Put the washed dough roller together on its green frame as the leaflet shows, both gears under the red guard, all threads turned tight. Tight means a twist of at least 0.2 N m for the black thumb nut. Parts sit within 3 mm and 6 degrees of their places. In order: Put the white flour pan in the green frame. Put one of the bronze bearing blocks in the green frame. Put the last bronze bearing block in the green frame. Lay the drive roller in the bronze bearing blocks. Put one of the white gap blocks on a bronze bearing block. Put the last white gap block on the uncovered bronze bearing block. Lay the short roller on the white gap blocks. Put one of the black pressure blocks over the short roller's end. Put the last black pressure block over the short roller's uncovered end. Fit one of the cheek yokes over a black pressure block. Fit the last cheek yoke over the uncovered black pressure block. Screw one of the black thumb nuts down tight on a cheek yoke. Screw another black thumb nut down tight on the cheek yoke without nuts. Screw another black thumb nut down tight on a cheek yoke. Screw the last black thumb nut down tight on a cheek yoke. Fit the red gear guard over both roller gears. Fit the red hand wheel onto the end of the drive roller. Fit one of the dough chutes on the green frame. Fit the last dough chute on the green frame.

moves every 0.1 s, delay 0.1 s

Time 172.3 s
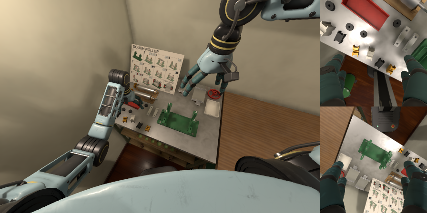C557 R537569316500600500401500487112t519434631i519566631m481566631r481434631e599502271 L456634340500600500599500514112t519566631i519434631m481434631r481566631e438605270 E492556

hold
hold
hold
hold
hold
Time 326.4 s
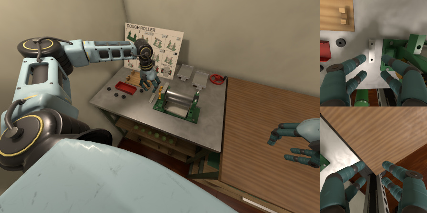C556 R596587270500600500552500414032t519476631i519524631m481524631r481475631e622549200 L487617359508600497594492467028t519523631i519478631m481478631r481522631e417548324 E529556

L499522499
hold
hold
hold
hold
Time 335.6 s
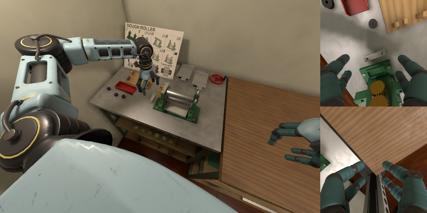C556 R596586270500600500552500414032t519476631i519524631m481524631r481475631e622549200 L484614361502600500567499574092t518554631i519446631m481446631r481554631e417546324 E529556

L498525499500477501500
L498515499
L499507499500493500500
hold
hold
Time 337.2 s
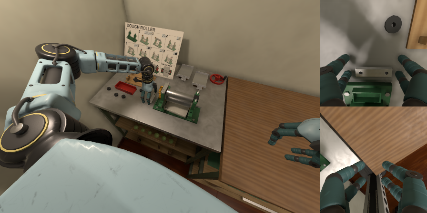C556 R596586270500600500552500414032t519476631i519524631m481524631r481475631e622549200 L483636361500600500536500593092t518554631i519446631m481446631r481554631e421552326 E529556

hold
hold
Lt500495500i500505500m500506500r500494500
Lt500499500i500502500m500502500r500498500
Lt500494501i500509501m500510501r500491501
Lt500496500i500504500m500505500r500495500
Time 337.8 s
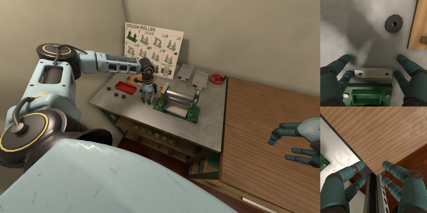C556 R596586270500600500552500414032t519476631i519524631m481524631r481475631e622549200 L483636361500600500536500593087t518552631i519449631m481449631r481551631e421552326 E529556

Li500504500
Lt500497499i500503499m500504499r500502499
Lt500496500i500503500m500499500
Lt500498500i500504500m500505500r500495500
Lt500493500i500511500m500513500r500485500
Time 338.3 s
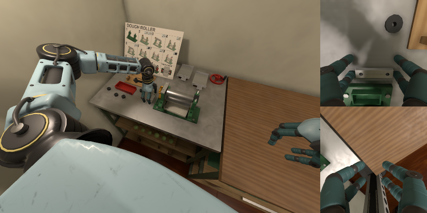C556 R596586270500600500552500414032t519476631i519524631m481524631r481475631e622549200 L483636361500600500536500593074t518545631i519455631m481454631r481549631e421552326 E529556

L499500499t500487499i500521498m500523498r500475498
Lt500487499i500520498m500523498r500476498
L499501499t500504500i500493500m500501500r500497500
Lm500502500
hold
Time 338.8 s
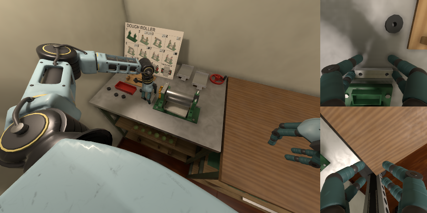C556 R596586270500600500552500414032t519476631i519524631m481524631r481475631e622549200 L483636361500600500536500593053t518537631i519468631m481454631r481546631e421552326 E529556

Li500489500r500495501
Li500493500
Li500494500m500505501r500494501
hold
Li500498499r500493500
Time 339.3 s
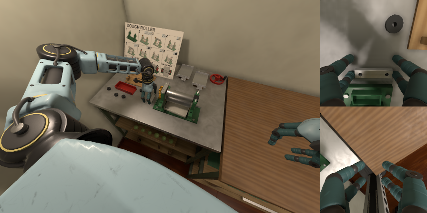C556 R596586270500600500552500414032t519476631i519524631m481524631r481475631e622549201 L483636361500600500536500593072t518543631i519455631m481454631r481547631e421553326 E529556

Li500502500m500506500
Lr500492500
L500498499i500503500m500507500r500492500
L500488499r500491500
L501475499m500508500
L504457497r500491500
L509442495m500509500r500490500
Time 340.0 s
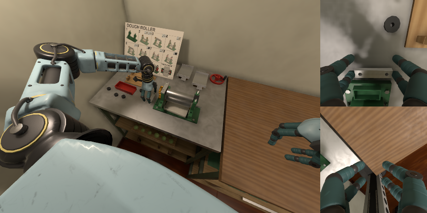C557 R596586270500600500552500414032t519476631i519524631m481524631r481475631e622549200 L483634360500600500536500593071t518543631i519456631m481454631r481546631e420552326 E529556

L514431492
L518424491m500510500e505475501
L521422489r500489500e511473503
L523425488m500511500
L527437486
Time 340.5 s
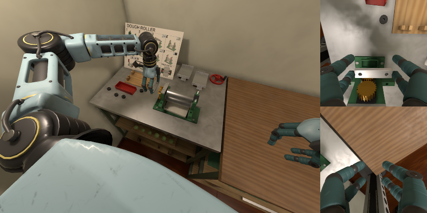C556 R596587270500600500552500414032t519476631i519524631m481524631r481475631e623549200 L490605358500600501536499593071t518543631i519456631m481454631r481546631e420544325 E529556

L532452483r500488500
L543468478m500512500
L554481473500501500500
L564490469m500513500r500487500
L571496465e562488509
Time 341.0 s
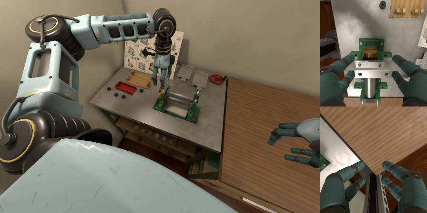C556 R596587270500600500552500414032t519476631i519524631m481524631r481475631e623549200 L503590351500600501536499593071t518543631i519456631m481454631r481546631e430537328 E529556

L573498464m500514500
L571499464r500486500
L562502468
L551505474m500515499
L535511482r500485500
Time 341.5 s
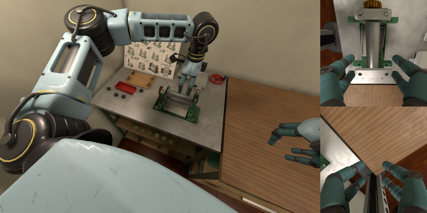C556 R596586270500600500552500414032t519476631i519524631m481524631r481475631e622549201 L532589337499600501537500593071t518543631i519456631m481454631r481545631e454533331 E529556

L520515489
L508513495m500516499
L502508498500501499500r500484500
hold
Lm500516500r500483500
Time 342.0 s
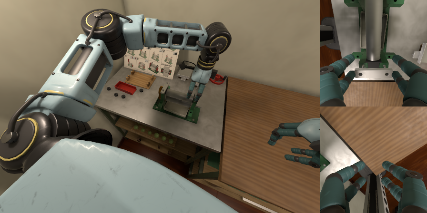C556 R596586270500600500552500414032t519476631i519524631m481524631r481475631e622549200 L540593334500600501537500593071t518543631i519456631m481455631r481546631e463535330 E529556

hold
Lm500517500r500482500
Lr500482499
hold
L498499500r500482499
L497499500m500518499r500481499
Lm500519499
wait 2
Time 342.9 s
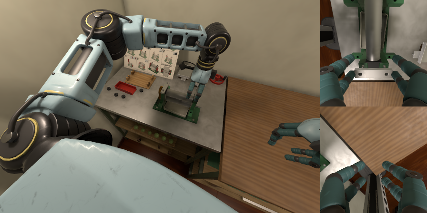C556 R596586270500600500552500414032t519476631i519524631m481524631r481475631e622549200 L540593334500600501538500593071t518543631i519456631m481454631r481545631e463535330 E529556

Lm500520499r500480498
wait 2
L499500499m500521499
L500501499500499500500
L500502499r500480498
L500503499m500522498r500479498
L500504500
L499504500
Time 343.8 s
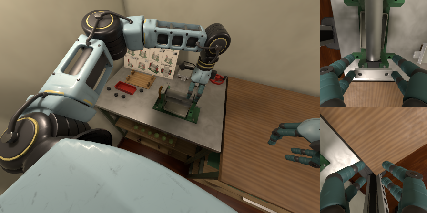C556 R596586270500600500552500414032t519476631i519524631m481524631r481475631e622549200 L540594334500600501537500593071t518543631i519456631m481454631r481545631e464535330 E529556

L499505500m500523498
L498504499r500478498
L498504499
Lm500524498
hold
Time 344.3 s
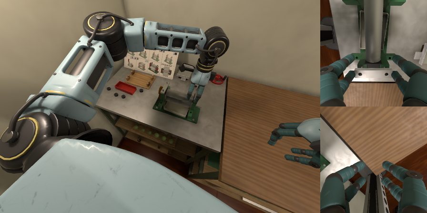C556 R596586270500600500552500414032t519476631i519524631m481524631r481475631e622549200 L540596334500600501537500593071t518543631i519456631m481455631r481545631e464536330 E529556

Lr500477498
hold
Lm500525498
hold
L499502499
L499506499m500526497r500476498
L499508499
hold
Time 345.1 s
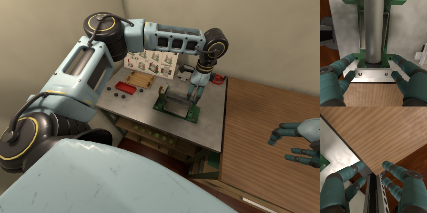C556 R596586270500600500552500414032t519476631i519524631m481524631r481475631e622549200 L540597334500600501537500593071t518543631i519456631m481455631r481545631e464536330 E529556

Lm500526497
L498501500r500475498
Lm500527497
hold
L499501501500500500500r500482498
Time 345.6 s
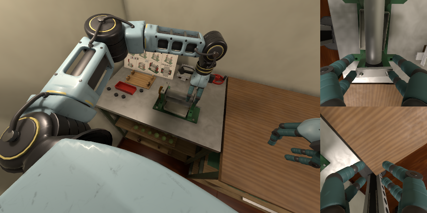C556 R596586270500600500552500414032t519476631i519524631m481524631r481475631e622549201 L540598334500600501537499593071t518543631i519456631m481457631r481539631e464537331 E529556

L499502501m500524497r500483498
Lr500484499
L499500500m500523497r500485499
L499500501
Lr500486499
Lm500522498r500487499
L499500501r500488500
Lr500489500
L499500500500500500500m500521498r500490500
Lr500490500
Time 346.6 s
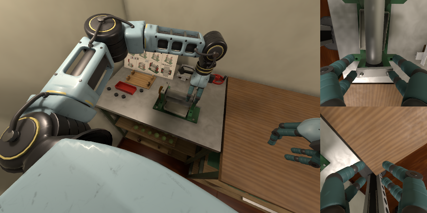C556 R596586271500600500552500414032t519476631i519524631m481524631r481475631e622549201 L540598334500600501537499593071t518543631i519456631m481458631r481539631e464537331 E529556

Lr500491500
Lm500520498
Lt500503500i500498500m500517499r500495500
Lt500510500i500490500m500507502r500504501
Lm500505502r500507501
Lm500502502r500509501
